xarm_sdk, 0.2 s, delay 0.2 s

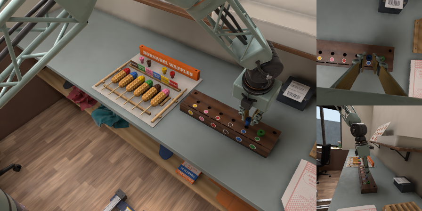R 901 -424 884, 27 2 -96, -3 -100 -2, 23. Camera 252 -577 1622, 48 47 -74, 65 -76 -7
arm.set_servo_cartesian([900.5, -423.7, 884.2, -178.5, -15.8, -2.0])
arm.set_gripper_position(113)

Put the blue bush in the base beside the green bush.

arm.set_servo_cartesian([900.5, -423.8, 876.2, -179.2, -15.9, -2.0])
arm.set_gripper_position(0)
